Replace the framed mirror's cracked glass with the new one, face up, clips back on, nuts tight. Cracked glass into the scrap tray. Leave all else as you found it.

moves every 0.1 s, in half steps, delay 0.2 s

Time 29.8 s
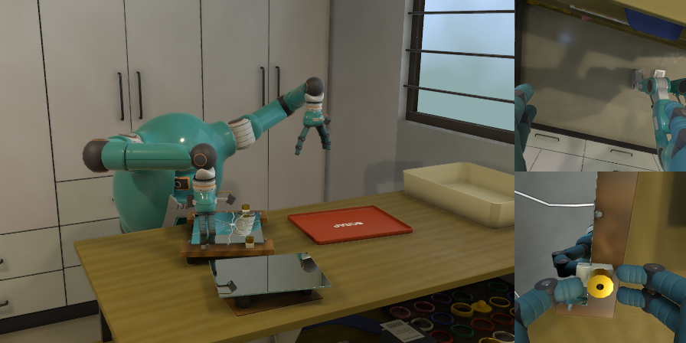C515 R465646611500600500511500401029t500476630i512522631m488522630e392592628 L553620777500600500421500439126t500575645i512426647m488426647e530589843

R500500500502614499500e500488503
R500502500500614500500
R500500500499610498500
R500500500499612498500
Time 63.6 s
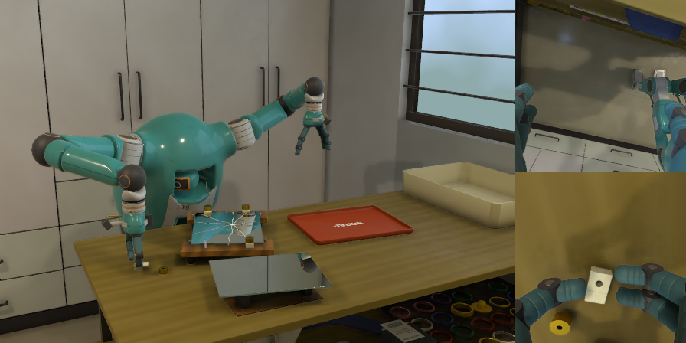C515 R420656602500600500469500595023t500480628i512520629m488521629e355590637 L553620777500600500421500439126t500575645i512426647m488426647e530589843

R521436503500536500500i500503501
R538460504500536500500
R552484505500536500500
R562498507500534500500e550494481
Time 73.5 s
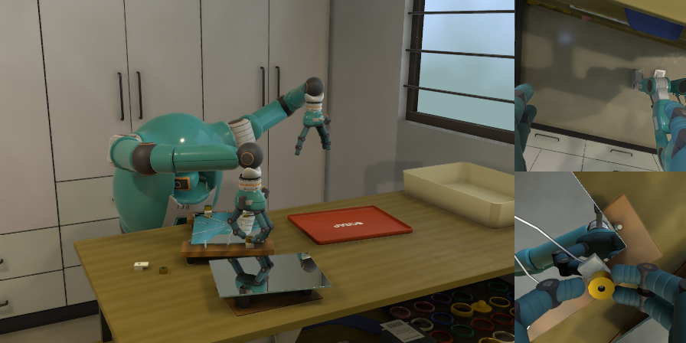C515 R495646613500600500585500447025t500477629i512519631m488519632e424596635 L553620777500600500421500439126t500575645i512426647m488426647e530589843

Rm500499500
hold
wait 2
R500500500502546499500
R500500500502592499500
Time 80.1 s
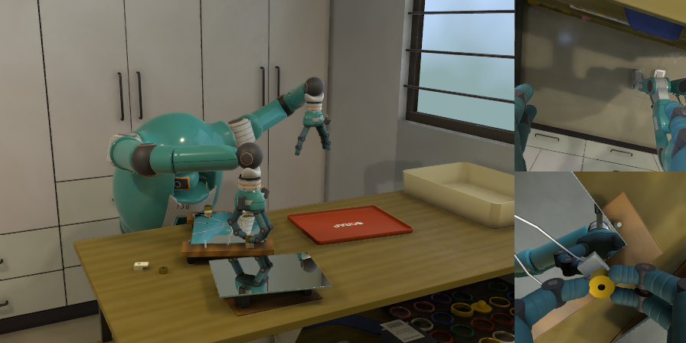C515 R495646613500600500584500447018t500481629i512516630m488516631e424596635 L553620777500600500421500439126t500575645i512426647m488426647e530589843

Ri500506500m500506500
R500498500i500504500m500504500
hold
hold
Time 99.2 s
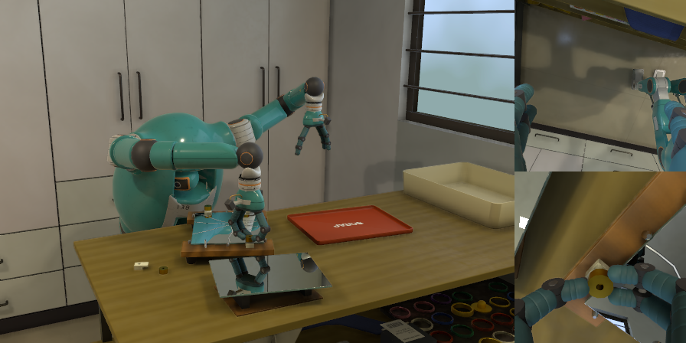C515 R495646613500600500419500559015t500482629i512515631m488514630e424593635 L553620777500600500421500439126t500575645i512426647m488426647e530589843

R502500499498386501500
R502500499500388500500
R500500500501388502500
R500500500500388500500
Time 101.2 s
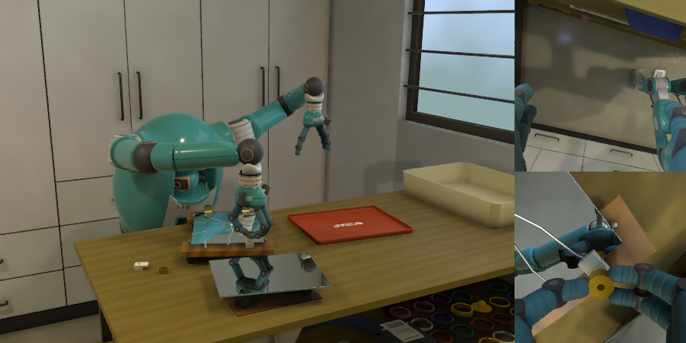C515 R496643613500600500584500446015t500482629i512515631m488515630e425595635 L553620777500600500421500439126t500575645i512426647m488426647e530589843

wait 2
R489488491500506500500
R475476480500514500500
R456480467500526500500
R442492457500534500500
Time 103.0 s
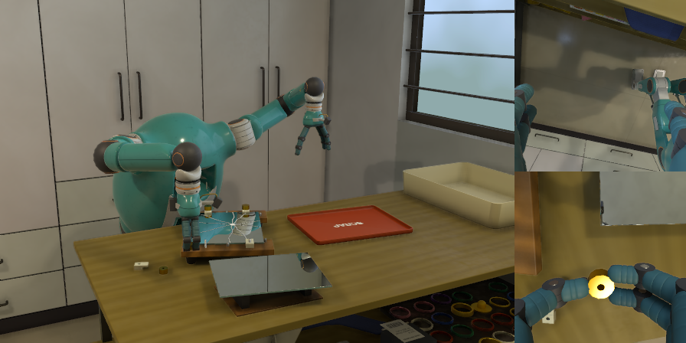C515 R457640582500600500520500402015t500482629i512515631m488515630e399593629 L553620777500600500421500439126t500575645i512426647m488426647e530589843

R487570490498524501500
R496572495498520501500t500507498i500491495m500493497
R503564500500514500500
R501546502499510498500
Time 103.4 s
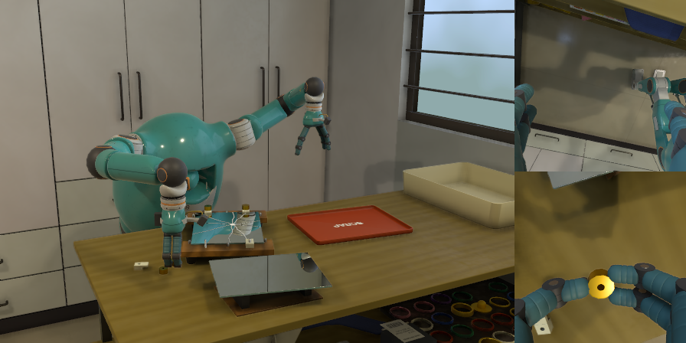C515 R450650577500600500498500400015t500482629i512515631m488515630e395597627 L553620777500600500421500439126t500575645i512426647m488426647e530589843

R500530500
R499520498500502500500t500505497i500494496m500495497
R500512500t500502499i500498499m500498499
Rt500499500i500501500m500501500
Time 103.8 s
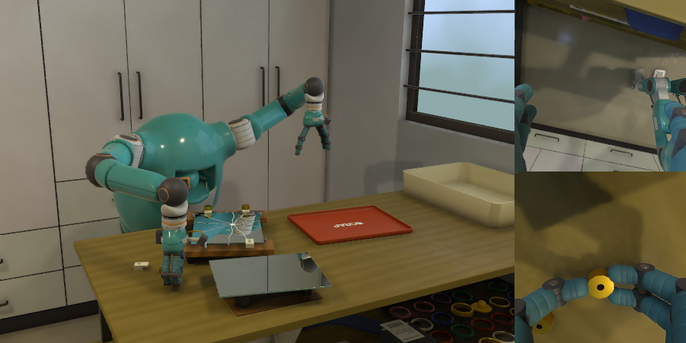C515 R450661577500600500490500401015t500482630i512515631m488514631e394602627 L553620777500600500421500439126t500575645i512426647m488426647e530589843

Rt500498500i500502500m500502500
Rt500497500i500504500m500504500
Rt500496500i500505500m500505500
Rt500494500i500507500m500507500
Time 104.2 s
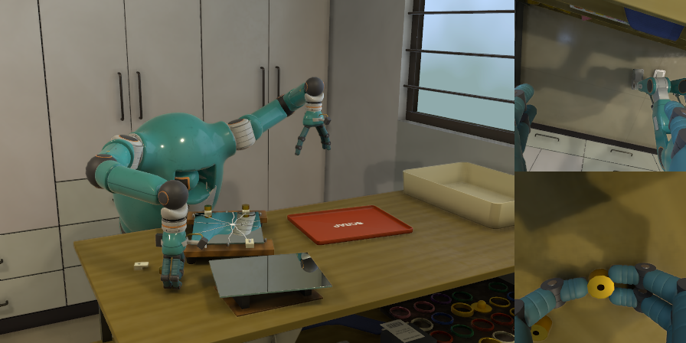C515 R450662577500600500489500401018t500481629i512516631m488515630e394603627 L553620777500600500421500439126t500575645i512426647m488426647e530589843

Rt500496500
Rt500498500
hold
hold
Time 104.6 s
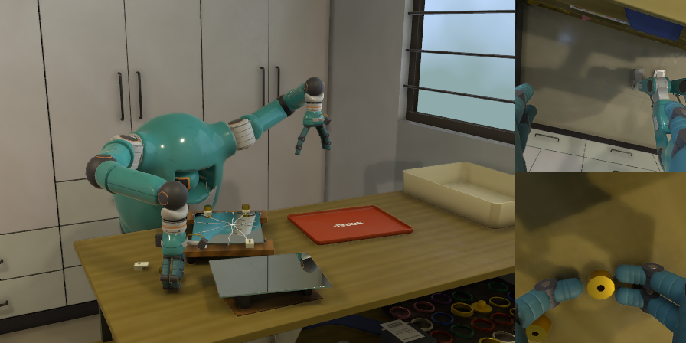C515 R450662577500600500490500401029t500475629i512522631m488522630e394603627 L553620777500600500421500439126t500575645i512426647m488426647e530589843

hold
R500478500
R500452500500504500500
R500430500500512500500
R503420503500520500500
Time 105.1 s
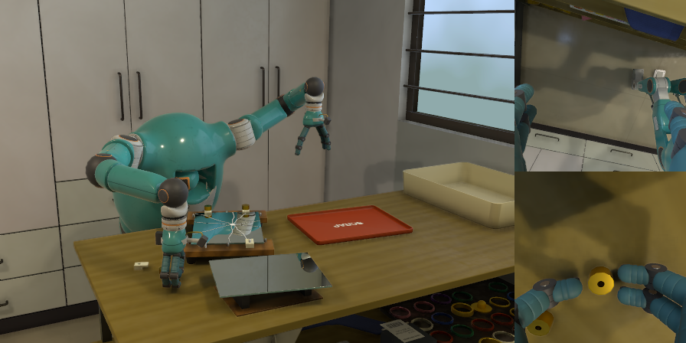C515 R450659577500600500489500401031t500475629i512523631m488523630e394602627 L553620777500600500421500439126t500575645i512426647m488426647e530589843

R512422508500528500500
R526436518500532500500
R542466530500532500500
R554490541500534500500e521488506
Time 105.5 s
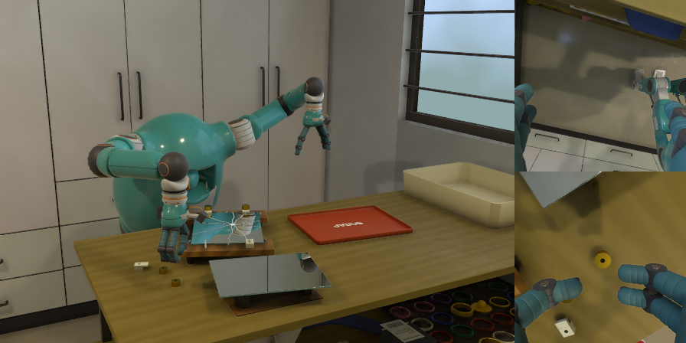C515 R452643578500600500473500404031t500475629i512524631m488523630e396595628 L553620777500600500421500439126t500575645i512426647m488426647e530589843

R562502544500536500500e526492506
R562502544499536498500
R562506544502534499500
R562504544502536499500
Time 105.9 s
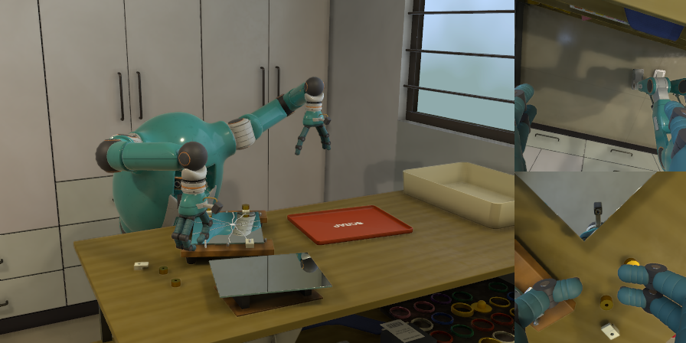C515 R463640587500600500449500414031t500475629i512524631m488523630e401592629 L553620777500600500421500439126t500575645i512426647m488426647e530588843

R562502544500536500500
R560502546499536498500
R560502546499534498500
R562502544502534499500
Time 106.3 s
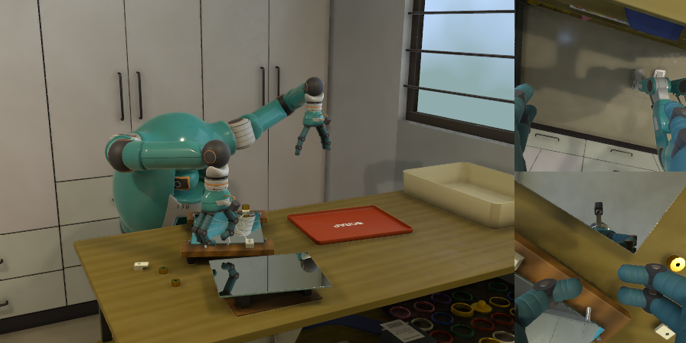C515 R476641597500600500429500430031t500475629i512524631m488523630e409592630 L553620777500600500421500439126t500575645i512426647m488426647e530588843

R561504543502536499500
R559504544500536500500
R552502539499530498500
R542500530499522498500
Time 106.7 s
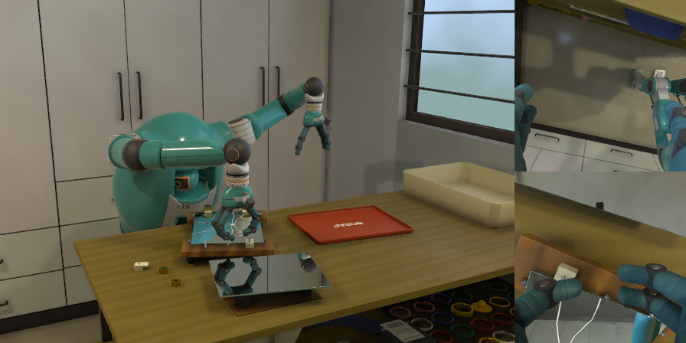C515 R489642606500600501413500451031t500475629i512524631m488523630e419592633 L553620777500600500421500439126t500575645i512426647m488426647e530588843

R522500516500514500500
R507500505
hold
hold
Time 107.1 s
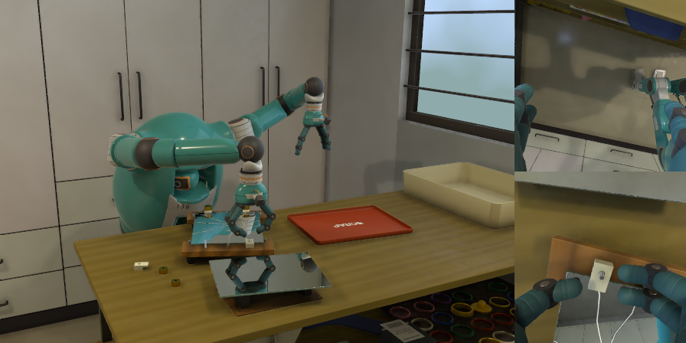C515 R496642612500600500407500464031t500475629i512524631m488523630e426592636 L553620777500600500421500439126t500575645i512426647m488426647e530588843

R499516498
R497530500500498500500
R497536500
R499530498
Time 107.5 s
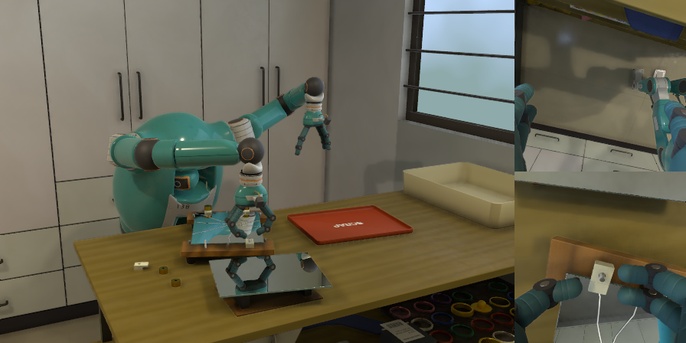C515 R496644612500600500407500464031t500475629i512524631m488523630e426593636 L553620777500600500421500439126t500575645i512426647m488426647e530588843

R500524500
R500520500
R500512500
hold
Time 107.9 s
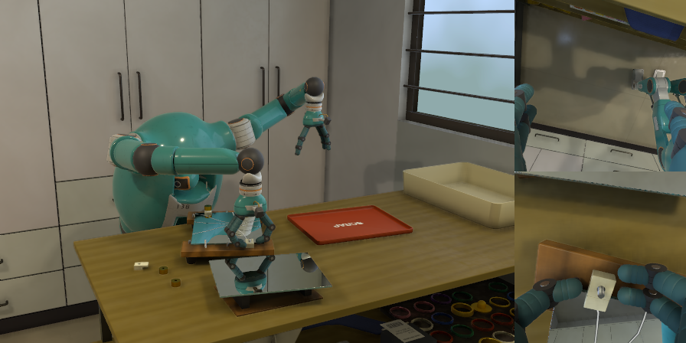C515 R496650612500600500407500463031t500475629i512524631m488523630e425596635 L553620777500600500421500439126t500575645i512426647m488426647e530588843

hold
Rt500505501i500496500m500496500
Rt500506501i500495500m500495500
Ri500495500
Ri500495500m500495500
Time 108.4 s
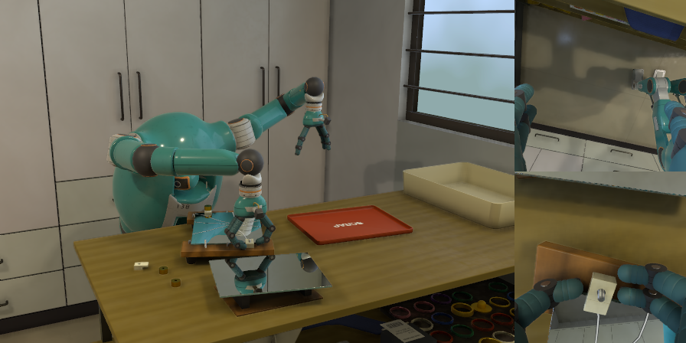C515 R496650611501600500407501464029t500476629i512523631m488523630e425597635 L553620777500600500421500439126t500575645i512426647m488426647e530588843

Rt500502500i500495500m500495500
Rt500503500
Rt500503500m500501500
Rt500501499i500498499m500498499
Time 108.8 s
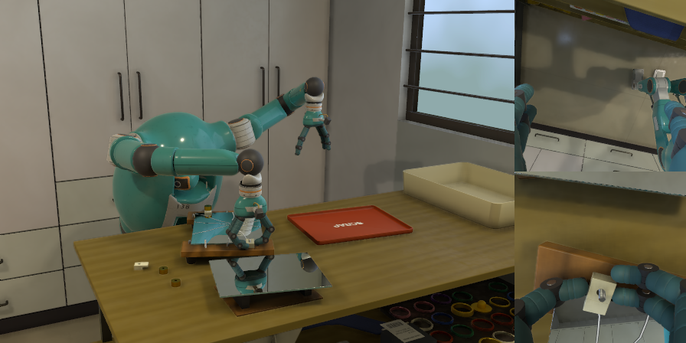C515 R496650612501600500407501464019t500481629i512517631m488517631e425597635 L553620777500600500421500439126t500575645i512426647m488426647e530588843

Rt500506496i500495497m500493497
Rt500511493i500491495m500489494
Rt500510495i500493497m500490496
R498498501m500489496
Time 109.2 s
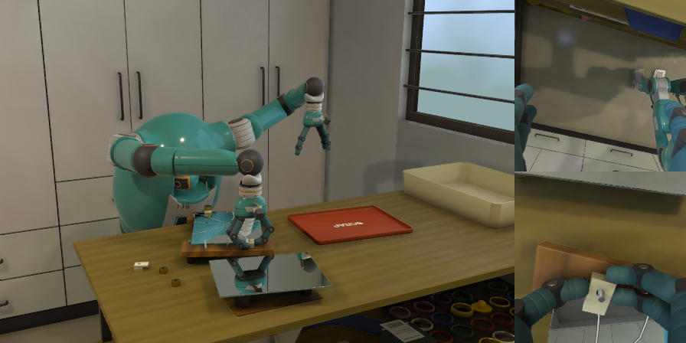C515 R496651612501600500407501464015t500482629i512512629m488516630e425597635 L553620777500600500421500439126t500575645i512426647m488426647e530588843

R498490501t500509496i500499500m500490496
R500482500t500507497i500500501m500491497
R501474502t500503498i500503502m500494497
R501472502t500502499i500504502m500495498
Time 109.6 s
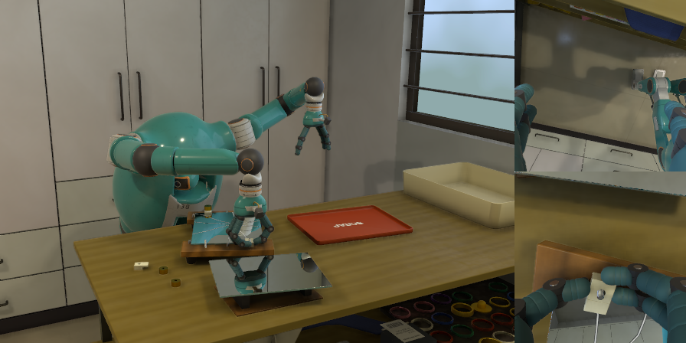C515 R496649612500600500407500463013t500483629i512509628m488517631e425596635 L553620777500600500421500439126t500575645i512426647m488426647e530588843

R500472500t500501500
R500482500t500501500m500496498
hold
Rt500501499
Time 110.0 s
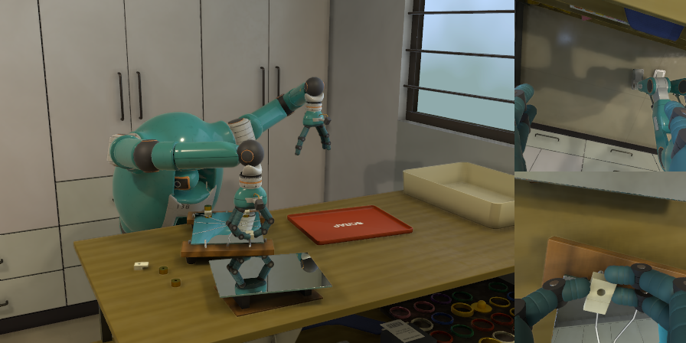C515 R496644612500600500407500463015t500483629i512512630m488516631e425594636 L553620777500600500421500439126t500575645i512426647m488426647e530588843

Rm500496498
R497498500
R485488492500506500500
R467476483500514500500
R440482470502524499500e442484481
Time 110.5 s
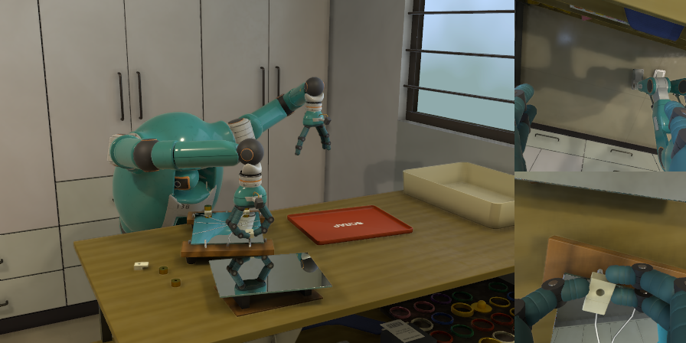C515 R495643612500600500407500464015t500482629i512513630m488516631e425593636 L553620777500600500421500439126t500575645i512426647m488426647e530588843

R417494458502532499500
R404500450500536500500
R406502452500536500500
R407500453500536500500
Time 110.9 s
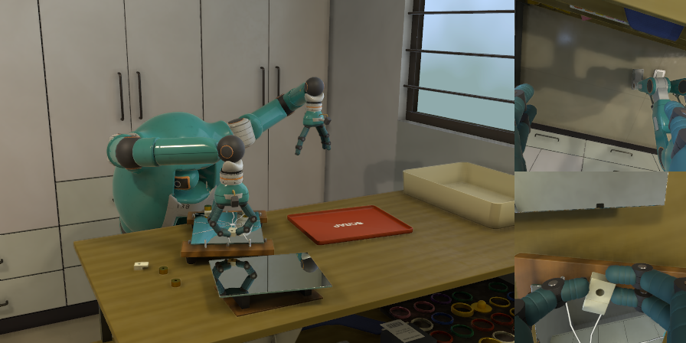C515 R481640604500600500402500482015t500482629i512513630m488516631e414591632 L553620777500600500421500439126t500575645i512426647m488426647e530588843

R406500455500536500500
R404500453501536502500
R406500452501536502500
R407500453500536500500
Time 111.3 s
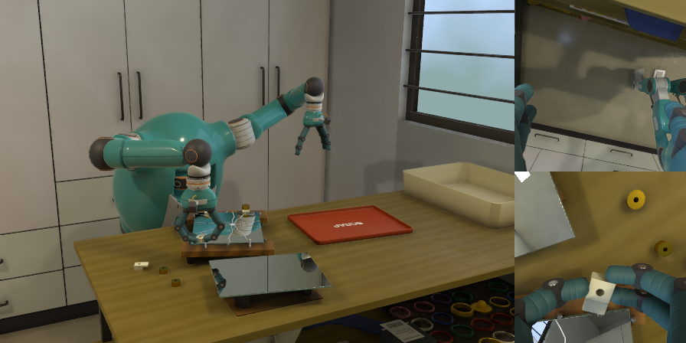C515 R461640594500600500400500510015t500482629i512513630m488516631e397591629 L553620777500600500421500439126t500575645i512426647m488426647e530588843

R406500455498538501500
R406500455498538501500
R412508457500534500500
R439530468500530500500e466506506
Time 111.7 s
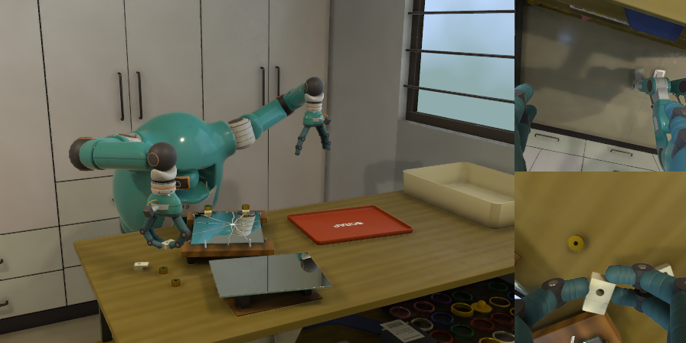C515 R441640584500600500407500537015t500482629i512513630m488516631e383591629 L553620777500600500421500439126t500575645i512426647m488426647e530588843

R466556482500526500500e477512504
R488572492498522501500
R496574498500518500500
R500564500500512500500
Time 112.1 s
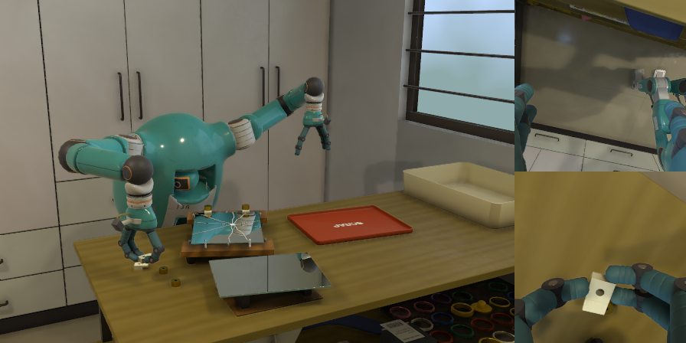C515 R429649578500600500417500556015t500482629i512513630m488516631e376592630 L553620777500600500421500439126t500575645i512426647m488426647e530589843

R500546500500508500500
R501530502
R500520500m500497499
R500510500t500501500m500499500
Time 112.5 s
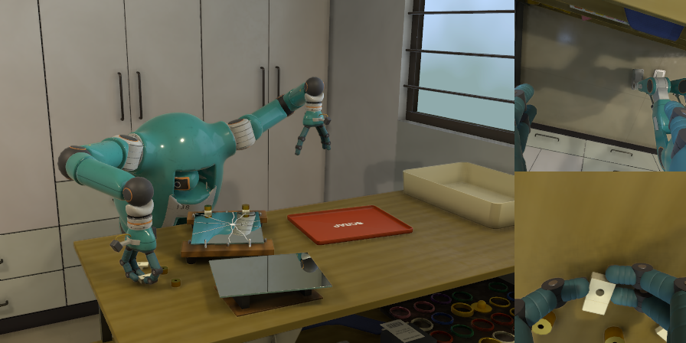C515 R429661578500600500422500563015t500482629i512513630m488516631e375597629 L553620777500600500421500439126t500575645i512426647m488426647e530589843

Rt500499500i500501500m500501500
Rt500497500i500503500m500502500
Rt500496500i500504500m500504500
Rt500495500i500505500m500505500
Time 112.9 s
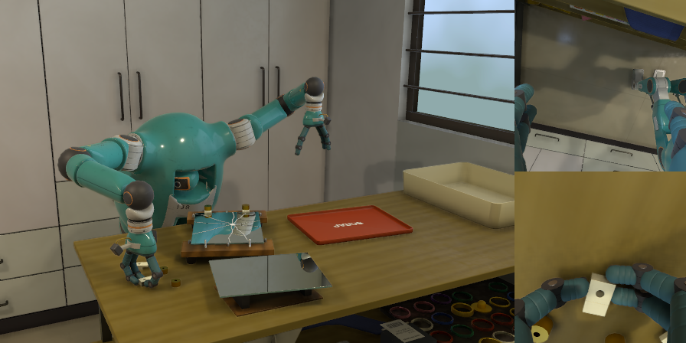C515 R429662578500600500422500563016t500481629i512513630m488516631e375598629 L553620777500600500421500439126t500575645i512426647m488426647e530589843

Rt500493500i500508500m500508500
Rt500494501m500508501
Rt500495501m500507501
hold
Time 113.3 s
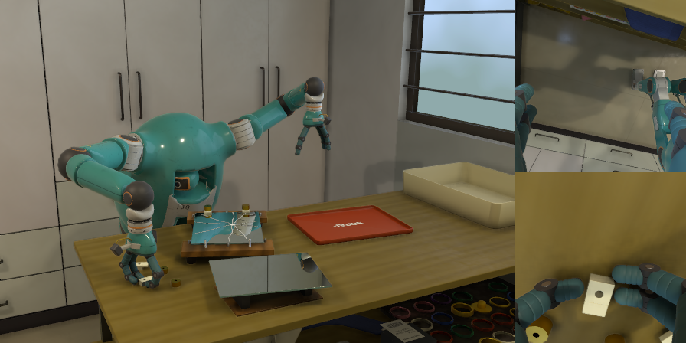C515 R429663578500600500422500563028t500476629i512520630m488521630e375598629 L553620777500600500421500439126t500575645i512426647m488426647e530589843

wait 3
Rt500500501m500501501
Rt500502500
R500498500500502500500t500505499i500498500m500498500
R500478500500504500500t500507498i500496499m500496499
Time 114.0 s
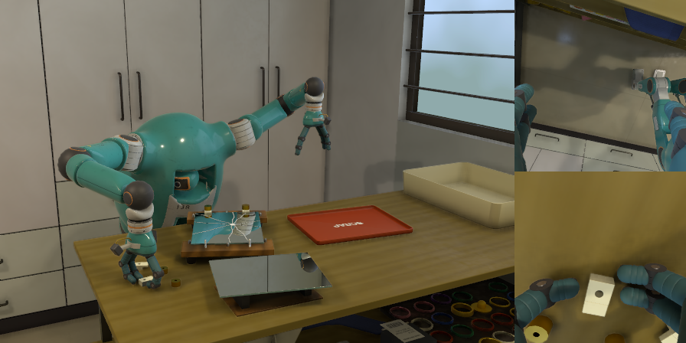C515 R429662578500600500422500563035t500472630i512523630m488526630e375598629 L553620777500600500421500439126t500575645i512426647m488426647e530589843

R500452500500506500500t500506498
R500424500499514498500t500499501i500502501m500499501
R502410506499524498500t500495501i500505501m500502501
R512420529500532500500
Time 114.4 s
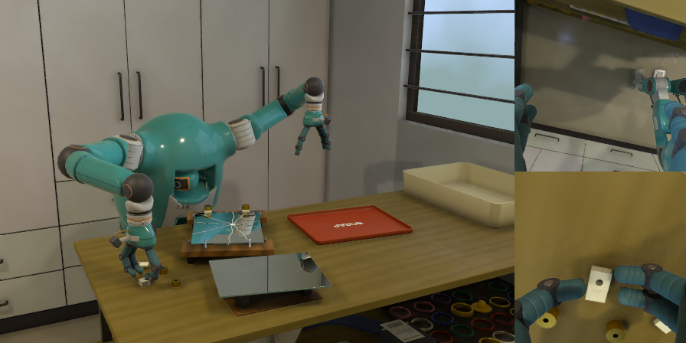C515 R429656578500600500425500566025t500479628i512520629m488522630e375596629 L553620777500600500421500439126t500575645i512426647m488426647e530589843

R521446558500534500500
R529472583500532500500e474476512
R532490599502532499500
R535500605502530499500
